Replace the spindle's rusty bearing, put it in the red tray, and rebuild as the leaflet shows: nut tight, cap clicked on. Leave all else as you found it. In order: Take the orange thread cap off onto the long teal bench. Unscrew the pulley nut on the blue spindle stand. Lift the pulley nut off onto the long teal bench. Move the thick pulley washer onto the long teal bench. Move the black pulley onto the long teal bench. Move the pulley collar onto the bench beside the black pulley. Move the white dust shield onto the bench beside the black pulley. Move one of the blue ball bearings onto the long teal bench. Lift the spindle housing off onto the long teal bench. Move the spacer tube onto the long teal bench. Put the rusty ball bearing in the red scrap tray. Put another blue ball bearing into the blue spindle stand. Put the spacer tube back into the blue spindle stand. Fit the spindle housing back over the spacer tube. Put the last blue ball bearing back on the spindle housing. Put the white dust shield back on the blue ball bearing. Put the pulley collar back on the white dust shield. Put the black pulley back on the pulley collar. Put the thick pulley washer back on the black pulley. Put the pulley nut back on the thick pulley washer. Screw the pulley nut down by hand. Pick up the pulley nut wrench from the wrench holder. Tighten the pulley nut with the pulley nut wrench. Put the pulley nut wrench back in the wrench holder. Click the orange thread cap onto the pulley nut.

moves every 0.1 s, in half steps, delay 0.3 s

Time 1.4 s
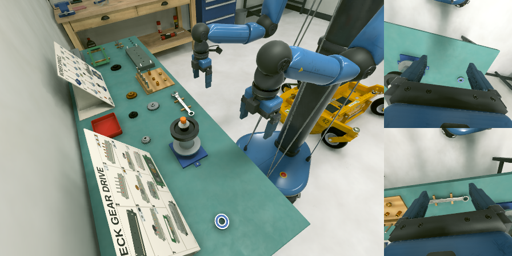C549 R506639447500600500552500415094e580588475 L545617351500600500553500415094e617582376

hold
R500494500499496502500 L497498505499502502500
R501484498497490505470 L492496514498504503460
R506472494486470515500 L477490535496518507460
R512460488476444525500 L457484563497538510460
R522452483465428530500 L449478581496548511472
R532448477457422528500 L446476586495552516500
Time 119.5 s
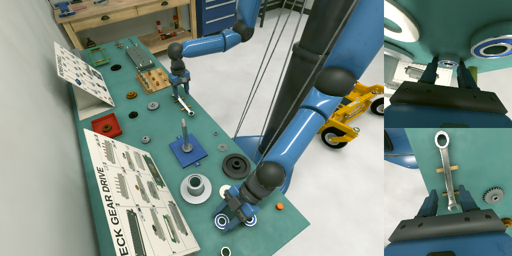C549 R478654443500600500413500451050e554589469 L512666292439571465549500413046e599587363

L470414577499516502500
R499498502 L462418589500518500500
L459422595502518501500
L460428597502518501500
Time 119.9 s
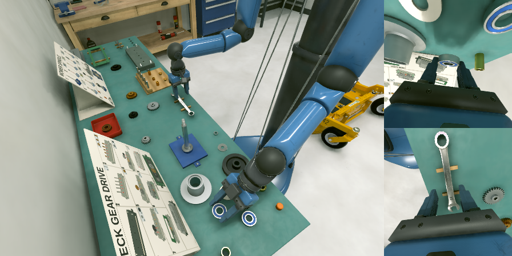C549 R478654443500600500413500451050e554589469 L509651302437571469544499410046e606589371

L459430599500520500500
L458432601500520500500
L459436603502520501500
L458438605502520501500
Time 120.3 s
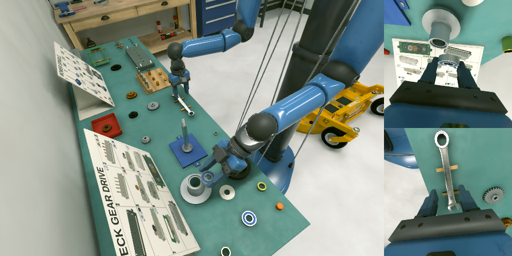C549 R478654443500600500413500451050e554589469 L500634323433571477532500405046e609589376

L455440606502520501500
L456446604500518500500
L459454599500516500500
L469474579502510501500
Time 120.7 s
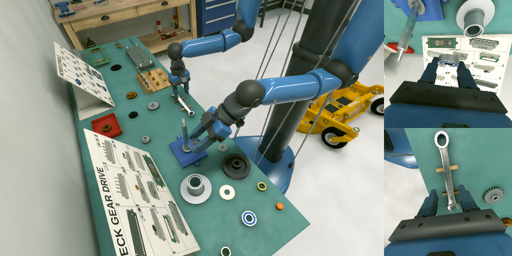C549 R478654443500600500413500450050e554589469 L492620345431571487518500402046e608589376

L477494554502506501500
L488508528
L498510508
hold
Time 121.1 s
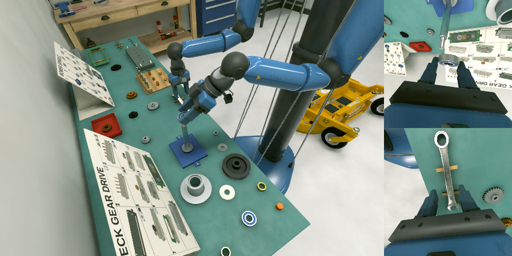C549 R478654443500600500413500450050e554589469 L484613365430571494509500400046e603589377

L500502500
hold
hold
hold
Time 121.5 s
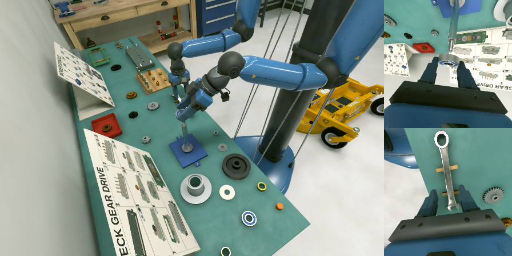C549 R478654443500600500413500450050e554589469 L483614367430571495508500400046e603589377

hold
hold
L503498499
hold
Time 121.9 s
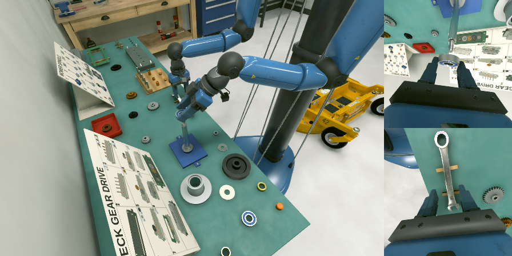C549 R478654443500600500413500451050e554589469 L483614367430571495508500400046e602589377

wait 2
L500508500
L500518500
L502536501
L502550501
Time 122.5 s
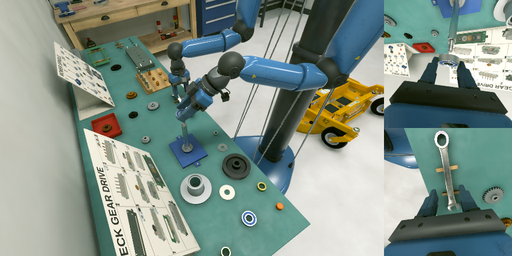C549 R478654443500600500413500450050e554589469 L483614367430571495508500400046e603589377

L502544501
L502528501
L502516501
L500508500
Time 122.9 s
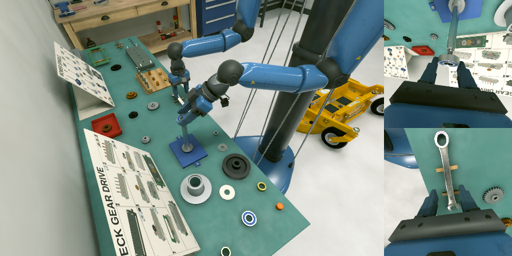C549 R478654443500600500413500451050e554589469 L483623367430571495508500400046e604589377

L500506500
L500500500
hold
hold
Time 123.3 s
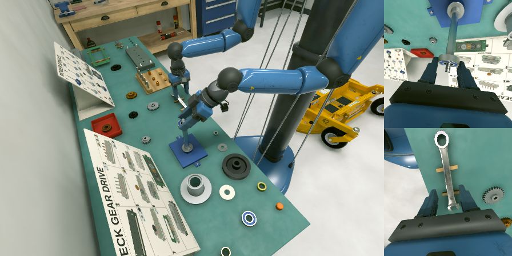C549 R478654443500600500413500450050e554589469 L483627367430571494508500400046e604589377

L502504501
L502512501
L500534500
L500556500
L500570500
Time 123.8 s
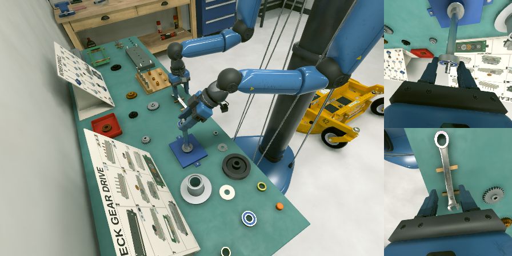C549 R478654443500600500413500451050e554589469 L483628367430571494508500400046e604589377

L502578501
L502578501
L502572501
L500556500
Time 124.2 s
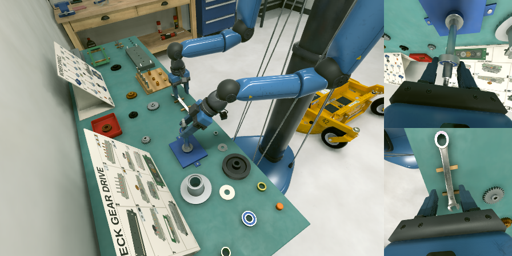C549 R478654443500600500413500451050e554589469 L483641367430571495508500400046e603589377

L502536501
L502520501
L500510500
hold
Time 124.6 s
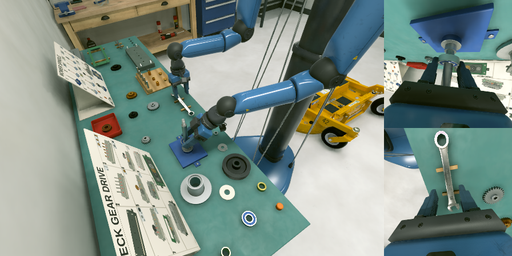C549 R478654443500600500413500450050e554589469 L483656367430571495508500400046e600588376

hold
hold
L502502501500500500519
hold
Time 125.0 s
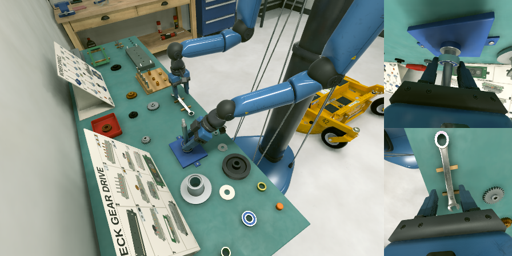C549 R478654443500600500413500451050e554589469 L483657367429571494508500400046e599588376

hold
hold
hold
hold
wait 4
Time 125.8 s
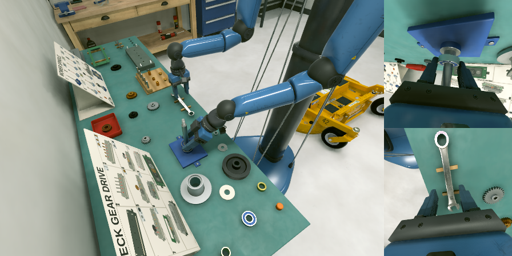C549 R478654443500600500413500451050e554589469 L483658367429571494508500400062e599588376

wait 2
L504492500
L512482500
L529464501
L547446503
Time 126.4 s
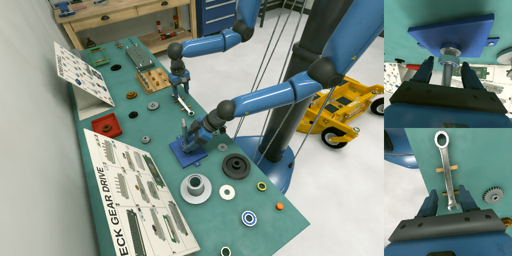C549 R478654443500600500413500451050e554589469 L484657367429571494508500400065e600588376

L555438494500496500500
L556440477500492500500
L552454445499486502500
L547468414499478502485
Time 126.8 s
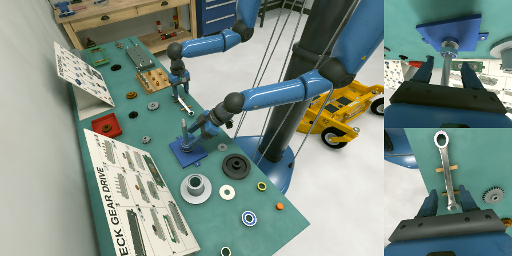C549 R478654443500600500413500450050e554589469 L493647367430571494509500400065e612589377

L542482392499472502500
L536492382499470502500
L532500377499470502500
L530502373499468502500
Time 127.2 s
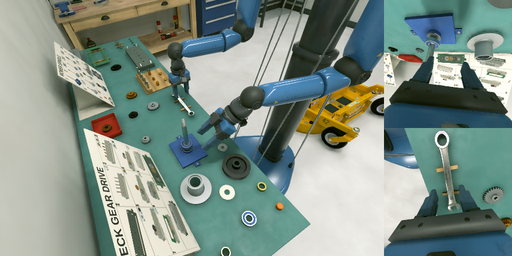C549 R478654443500600500413500451050e554589469 L503639350431570483524500403065e621589380

L527506374497468501500
L524510375496468502500
L523514373496468502500
L523514373497468501500
